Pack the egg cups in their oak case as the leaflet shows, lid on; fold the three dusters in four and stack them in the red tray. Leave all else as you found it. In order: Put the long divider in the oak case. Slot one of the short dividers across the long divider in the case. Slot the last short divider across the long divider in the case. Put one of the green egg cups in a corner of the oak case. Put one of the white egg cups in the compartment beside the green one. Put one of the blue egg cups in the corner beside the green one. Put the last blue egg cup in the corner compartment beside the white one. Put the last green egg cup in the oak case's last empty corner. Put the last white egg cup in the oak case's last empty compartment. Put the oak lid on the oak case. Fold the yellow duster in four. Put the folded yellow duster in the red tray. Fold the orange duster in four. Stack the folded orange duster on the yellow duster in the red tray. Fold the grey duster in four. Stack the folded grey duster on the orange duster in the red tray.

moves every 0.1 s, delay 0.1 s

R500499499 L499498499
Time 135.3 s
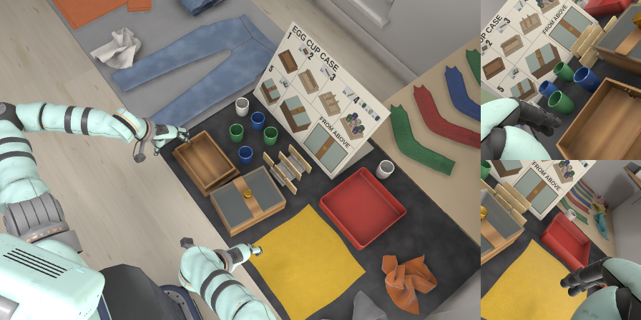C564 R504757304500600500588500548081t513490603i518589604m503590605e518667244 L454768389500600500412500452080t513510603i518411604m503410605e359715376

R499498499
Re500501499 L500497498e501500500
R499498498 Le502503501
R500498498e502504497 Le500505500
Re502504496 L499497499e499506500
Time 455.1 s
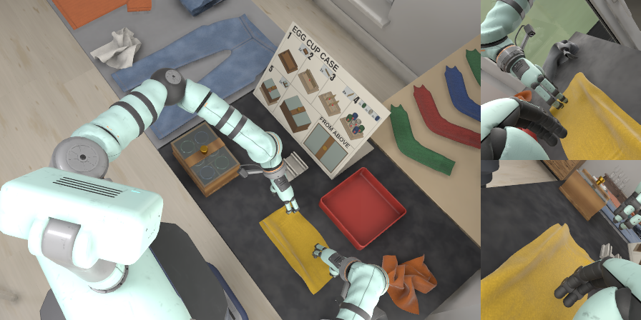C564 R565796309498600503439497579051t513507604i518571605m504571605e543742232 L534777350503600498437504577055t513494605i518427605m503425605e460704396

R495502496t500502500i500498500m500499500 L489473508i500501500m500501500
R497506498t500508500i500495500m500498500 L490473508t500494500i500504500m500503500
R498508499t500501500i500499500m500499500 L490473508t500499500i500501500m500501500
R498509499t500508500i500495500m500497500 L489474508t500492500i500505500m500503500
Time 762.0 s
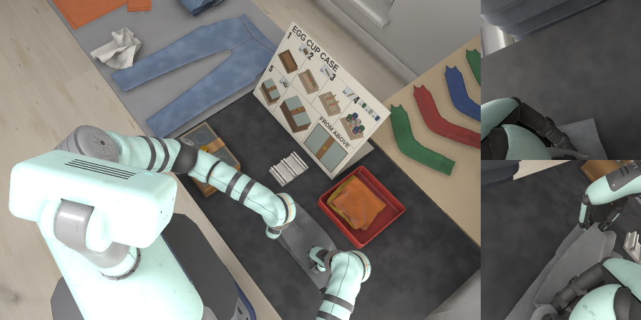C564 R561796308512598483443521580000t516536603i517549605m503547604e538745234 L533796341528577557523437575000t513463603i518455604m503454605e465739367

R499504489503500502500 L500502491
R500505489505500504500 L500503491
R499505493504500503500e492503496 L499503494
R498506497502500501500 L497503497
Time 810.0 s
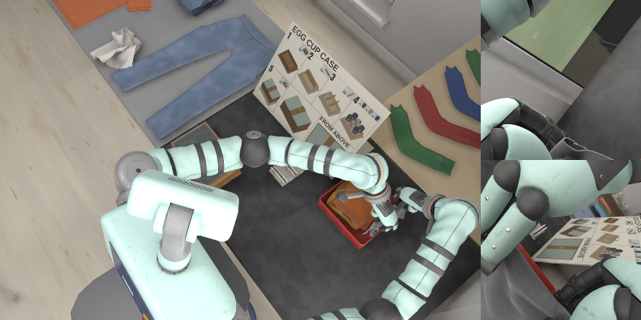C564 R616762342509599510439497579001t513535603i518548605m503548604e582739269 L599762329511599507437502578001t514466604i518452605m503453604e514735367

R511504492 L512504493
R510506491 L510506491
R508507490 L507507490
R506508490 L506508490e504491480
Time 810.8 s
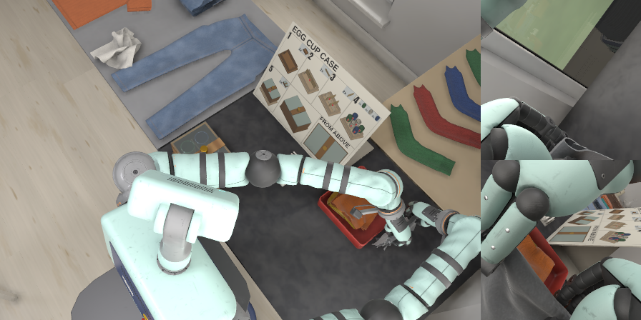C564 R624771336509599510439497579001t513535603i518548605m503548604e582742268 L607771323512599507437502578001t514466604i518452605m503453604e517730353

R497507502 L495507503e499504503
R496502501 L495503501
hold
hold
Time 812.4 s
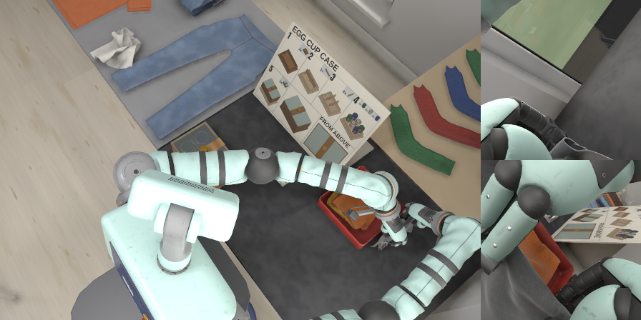C564 R623774336510599510439498579001t513535603i518548605m503548604e581743268 L606774324512599507437502578001t514466604i518452605m503453604e517732357

R491503509499500500500 L491504509
R490504510 L490505511
R489504511 L489505512
R489504511 L489504512
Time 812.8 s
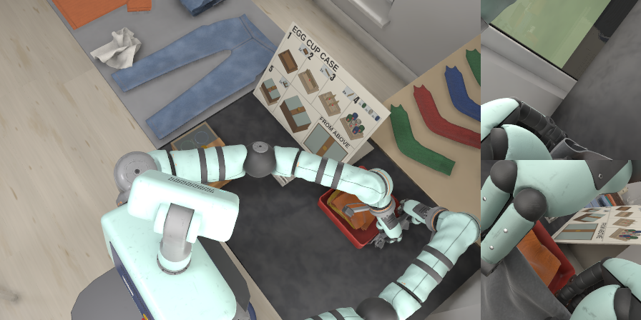C564 R620776340510599509439498579001t513535603i518548605m503548604e580745270 L603776328512599507437502578001t514466604i518452605m503453604e514735365

R489504511 L489504512
R489504512 L489504512
R489504512 L488504512
R489503511 L488503512
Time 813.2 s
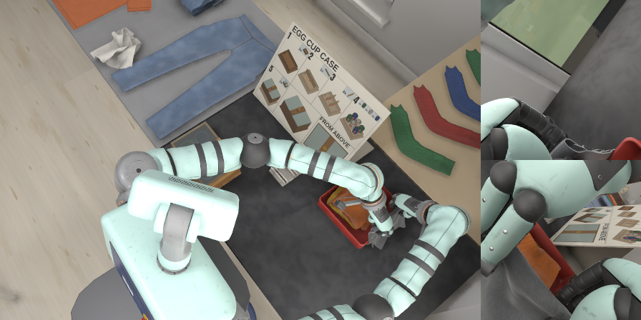C564 R616779346510599509439499579001t513535603i518548605m503548604e579747273 L599779333512599507437502578001t514466604i518452605m503453604e511739373

R490503511 L489503512
R490503511 L490503512
R489503512 L490503512
R489503512 L489503512
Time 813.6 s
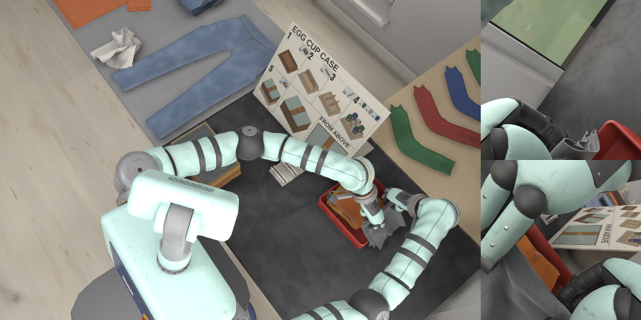C564 R612781351510599509439498579001t513535603i518548605m503548604e578748275 L595781338512599507437502578001t514466604i518452605m503453604e507741379

R489503511 L489503512
R489503511 L490503512
R490503511 L490503512
R490503511 L490503512
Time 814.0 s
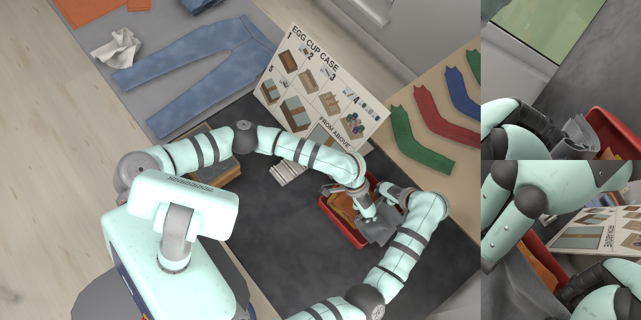C564 R608783355510599509439499579001t513535603i518548605m503548604e576749278 L591783343512599507437502578001t514466604i518452605m503453604e504743383

R491501509 L491502509
R493500506 L494501506
L496500503
hold
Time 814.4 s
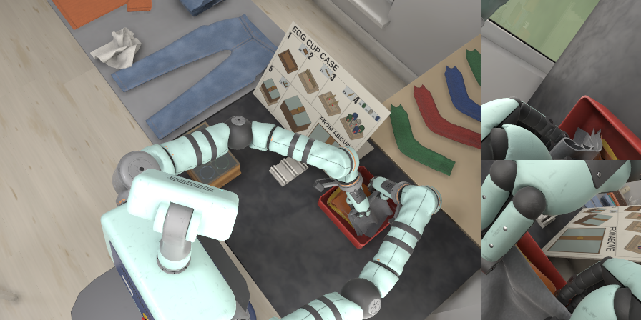C564 R605785360510599509439499579001t513535603i518548605m503548604e575749280 L588785347512599507437502578001t514466604i518452605m503453604e501745387

hold
L499498499
hold
hold
L500498499
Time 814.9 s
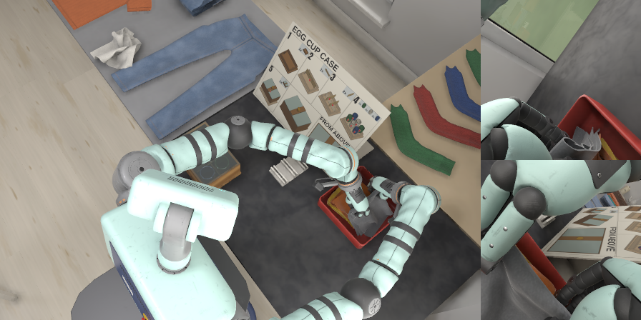C564 R605785360510599509439498579001t513535603i518548605m503548604e575750280 L588785347512599507437502578001t514466604i518452605m503453604e501745387

hold
hold
hold
R496499501 L498499502
R495500504 L496500504
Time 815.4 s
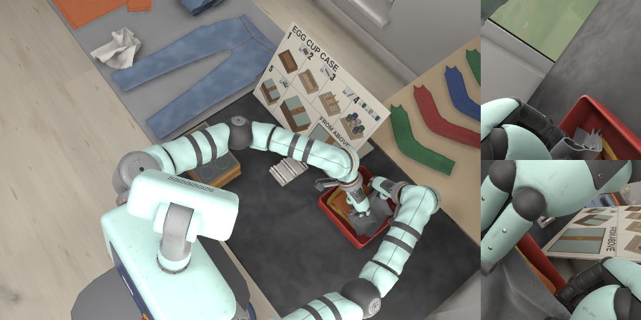C564 R605785360510599509439498579001t513535603i518548605m503548604e575750280 L588785347512599507437502578001t514466604i518452605m503453604e501745387

R494501506 L494502506500500499500
R492502506 L492503507
R492503507 L492503508
R492503507 L493502508
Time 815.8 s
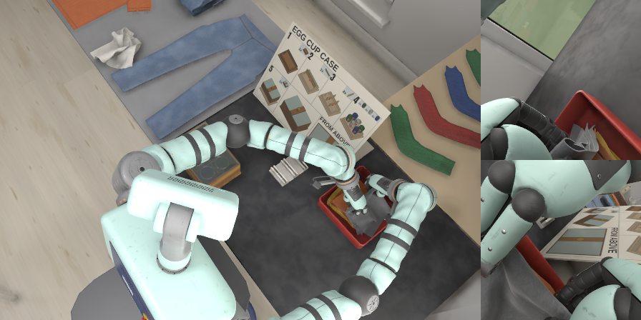C564 R603786362510599509439499579001t513535603i518548605m503548604e574750282 L587786349513599507437503578001t514466604i518452605m503453604e499746389

R492502507 L493503507
R492503506501500500500 L492504507
R493503507 L493503508
R493503507 L493503507e496500504
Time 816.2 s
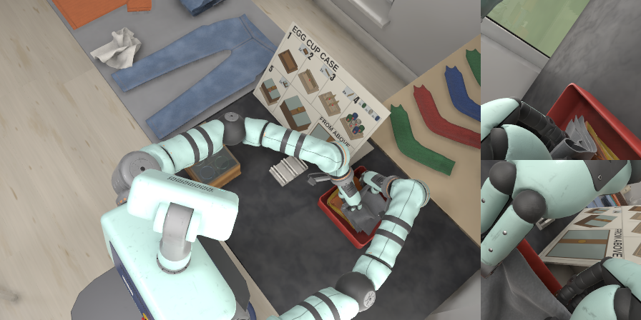C564 R600788366510599510439498579001t513535603i518548605m503548604e572751284 L584788353513599507437503578001t514466604i518452605m503453604e496748392

R493504506 L493504507
R493504506 L493504507
R494503505 L495503505
R496501503 L497502504
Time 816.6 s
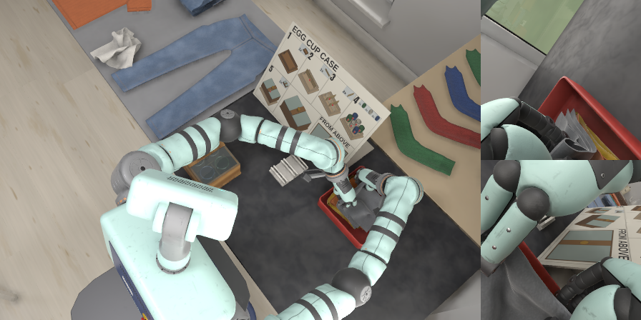C564 R598791369510599510439498579001t513535603i518548605m503548604e570751287 L581791356513599507437503578001t514466604i518452605m503453604e493749395

hold
R498498499 L498499500
hold
R498498499
hold
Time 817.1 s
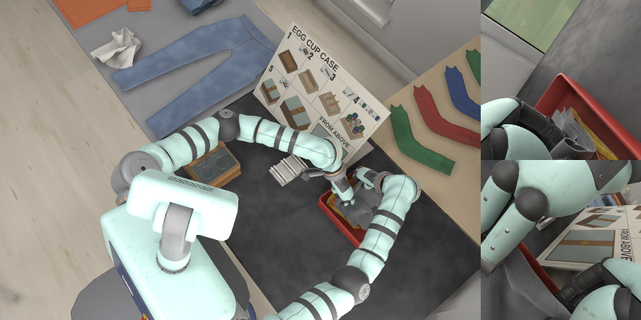C564 R597792370510599510439498579001t513535603i518548605m503548604e570751288 L581792357513599507437503578001t514466604i518452605m503453604e492749395

R498499499t501507497i499493498m500497499 Lt500490496i499508497m500503499
R498500499t500498500i499500499m500502500 L498499500t499499499i499502499m500499500
R497499500t499491502i499504501m500505501 Lt499508501i499495500m500494501
R497498500 L498499501t499506501i500497500m500496501
R497498501t500489502i500507501m500506501 L497498502t499511501i500492500m500493501
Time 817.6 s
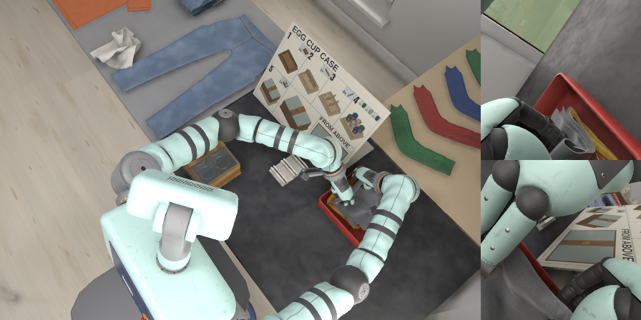C564 R597792371510599510439498579010t512529604i517551605m503552605e569751288 L580792358513599507437503578009t513471604i517449605m503449605e492749396

R497497501t500495501i500503500m500502500 L496498502t500504500i500497500m500498500
R496496502t500495500i500504500m500504500 L496497502t500506500i500495500m500495500
R496495502t500499500i500501500m500501500 L497495502t500501500i500498500m500498500
R496493501t500497500i500503500m500503500 L497493503t500504500i500496500m500496500
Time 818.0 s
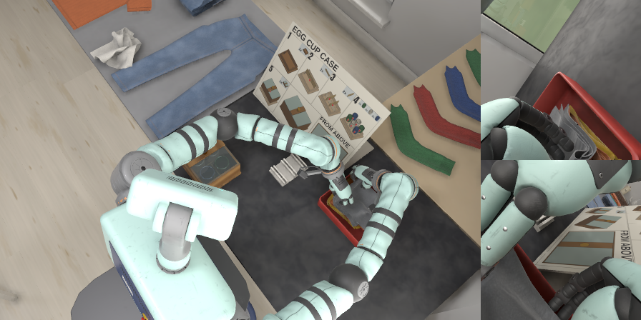C564 R596791372510599510439498579020t513523605i517555605m503556605e569751289 L579791359513599507437503578019t512477604i518445605m503445605e491749396

R496490501t500498500 L497490503t500502500i500498500m500498500
R497487501t500498500i500503500m500502500 L497487501t500503500i500498500m500498500
R498483500t500498500m500502500 L498484500i500498500m500498500
R499480498 L499480499
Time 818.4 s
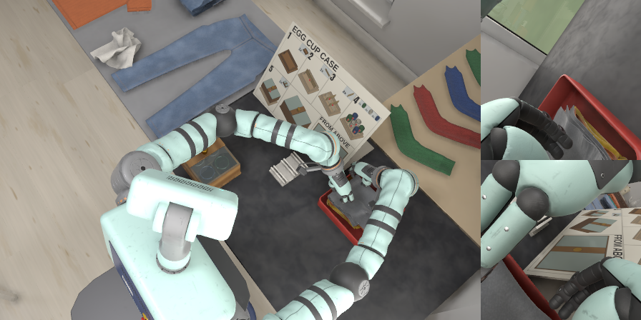C564 R595787373510599510439498579025t512521605i517558605m503558605e569750289 L578787360513599507437503578025t512479605i518442605m503442605e490747398

R500478497t500498500i500502500m500502500 L500477498t500502500i500498500m500498500
R500477496 L501477497
R501476495t500498500 L502477496
R502478495 L502478495
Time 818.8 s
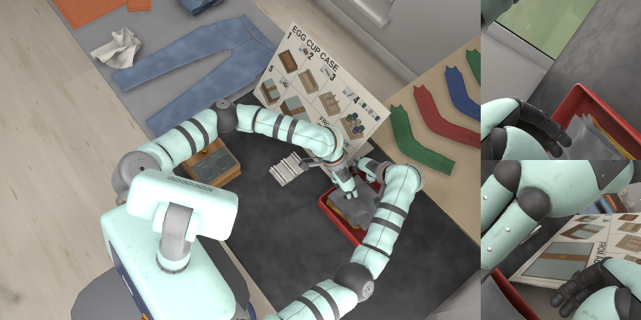C564 R595778372510599510439498579028t512519605i517560605m503560605e571746289 L579778359513599507437503577028t512481605i518440605m503440605e492743399

R501481496 L501481495
R500488497 L500489497
R499495498
hold
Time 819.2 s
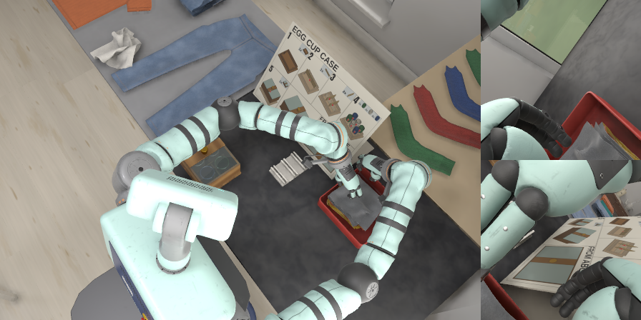C564 R596772371510599510439498579030t512518605i517560605m503560605e573743288 L580772358513599507437503577029t512481604i518440605m503440605e493738398

hold
hold
hold
R499498498
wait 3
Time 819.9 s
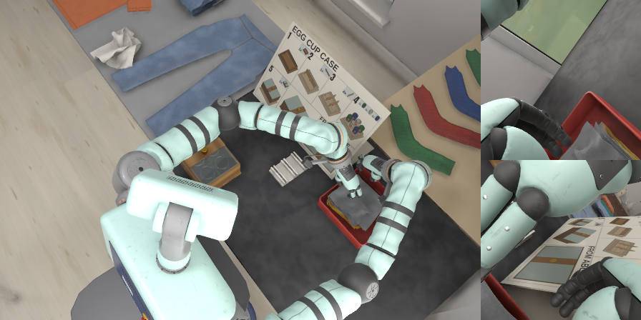C564 R597772371510599510439498579030t512518605i517560605m503560605e573743288 L580772358513599507437503578029t512481604i518440605m503440605e493738398

R498496498 L499496499
R498489498500500499500e496489503 L499490499e501494495
R498482499e492478506 L499482499501500500500e500487492
R497476498e488470508 L498476499e498481490
R497473498e487467509 L497474499e498479489
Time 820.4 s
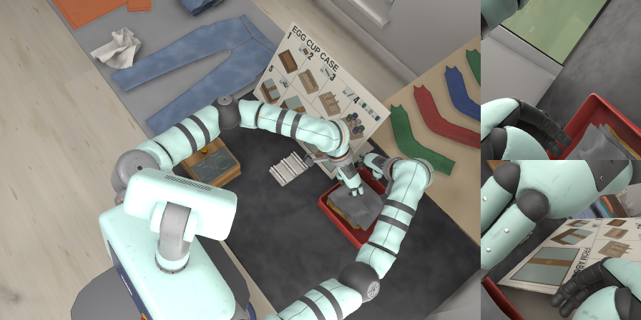C564 R597768371510599510439498579030t512518605i517560605m503560605e572739288 L580768358513599507437502578029t512481604i518440605m503440605e493735397

R498473499e486465510 L498473499500500499500e499479489
R499477499e487467510 L499477499e499481489
R499481499500500499500e487468509 L500482500e499483489
R499481499e486465510 L500481500e499482489
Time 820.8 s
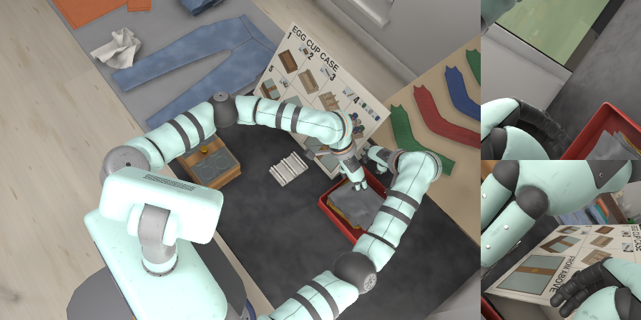C564 R596757370510599510439498579030t512518605i517560605m503560605e566725291 L579757358513599508437502578029t512481604i518440605m503440605e492726393

R498478498e486461510 L499479500e499480489
R495474497e488462507 L498480499e500481489
R495472496501500498500e490466504 L498481499e500482489
R495468496501500498500e491467501 L499480499e500481488
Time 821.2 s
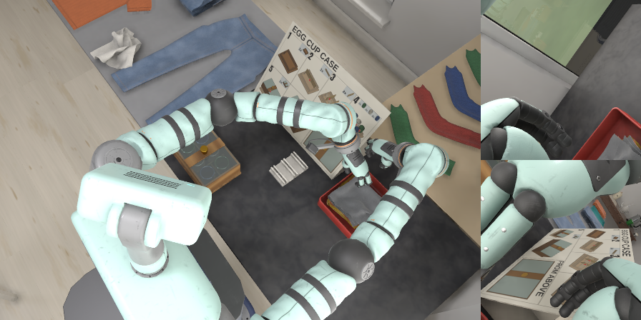C564 R596748371511599511439498579030t512518605i517560605m503560605e561710294 L580749358513599507437503578029t512481604i518440605m503440605e491717390

R495465496501501498500e493467500 L500479499e501480488
R496465496501501498500e494468499 L499479500e501480488
R495465496502500498500e494470499 L499479499500500500500e501481489
R495468496e493469500 L499482500e501482488
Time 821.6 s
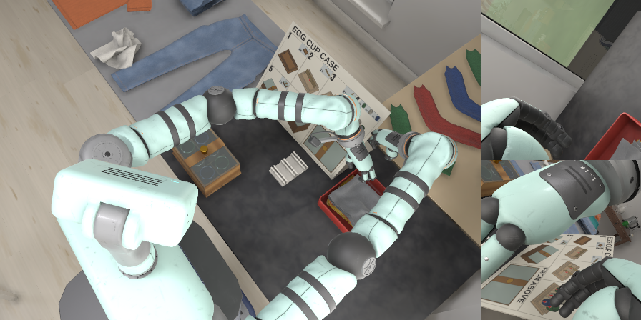C564 R596733370514598512439499580030t512518605i517560605m503560605e558696293 L580740358513599507437503578029t512481604i518440605m503440605e490708385

R496476496501500499500e491467503 L499486499500500501500e501484488
R497486497e493477503 L499491499e501491490
R496494498500500499500e497492502 L499497499e501499494
hold
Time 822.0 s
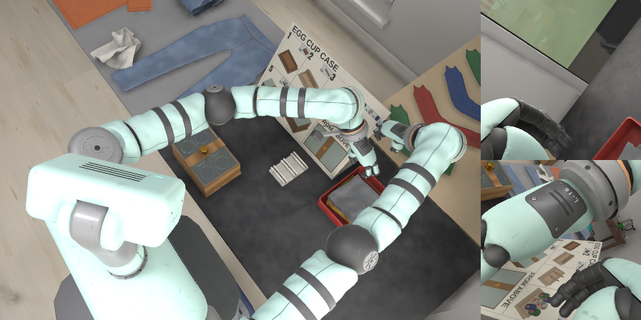C564 R595723369515598514439498579030t512518605i517560605m503560605e556684293 L580734358512599507437502578029t512481604i518440605m503440605e490702381

hold
hold
L498497499
R497497494500501500500t500499500i500501500m500502500 L496497500t501502500i500499500m500499500
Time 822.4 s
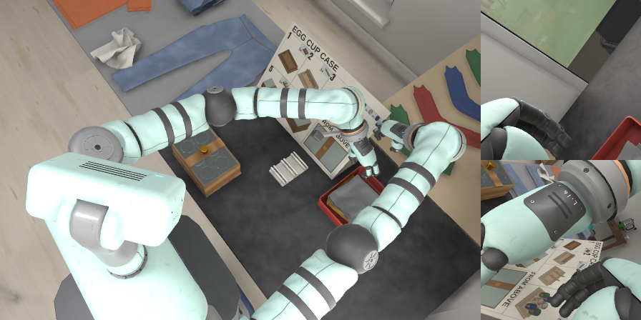C564 R595723370516598514439499579030t512518605i517560605m503560605e556685293 L580735358512599507437502578029t512481604i518440605m503440605e490702381

R497497489499502501500 L493498500500499499500
R496498483499504502500t501497500i500503500m500504500 L489498501500497498500t500503500i500497500m500497500
R496498476499506504500i500503500 L484498503501496498500
R497498472498508505500t500496500i500503500m500503500 L481498503501496498500t500504500i500496500m500496500
